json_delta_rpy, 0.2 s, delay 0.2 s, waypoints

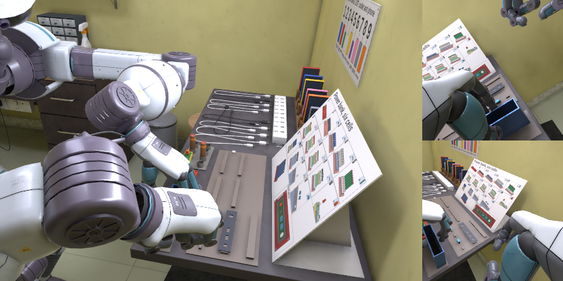R 753 -354 170, -17 26 -95, 85 53 -1, 11, tips 24 36 133, 26 80 136, 9 54 93. L 679 -169 81, 4 0 -100, -100 1 -4, 30, tips 21 -33 153, 30 -82 155, 6 -84 154. Base. Camera 855 -712 578, -14 86 -50, 98 18 4

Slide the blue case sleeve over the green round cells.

{"right": {"position": {"x": 0.5, "y": 0.6, "z": 0.3}, "thumb": {"thumb_x": 0.0, "thumb_y": -0.2, "thumb_z": 0.0}, "index": {"index_x": 0.0, "index_y": -0.5, "index_z": -0.1}, "middle": {"middle_x": 0.0, "middle_y": 0.0, "middle_z": 0.1}}, "left": {"position": {"x": 0.0, "y": -0.2, "z": 0.1}, "rotation": {"roll": -0.3, "pitch": -0.1, "yaw": -0.2}, "grip": 0.09, "thumb": {"thumb_x": 0.0, "thumb_y": -0.6, "thumb_z": 0.1}, "index": {"index_x": 0.0, "index_y": 2.8, "index_z": 0.1}, "middle": {"middle_x": 0.0, "middle_y": 7.8, "middle_z": 0.0}}, "base": {"forward": -0.2, "left": -0.4, "turn_left": 0.0}}
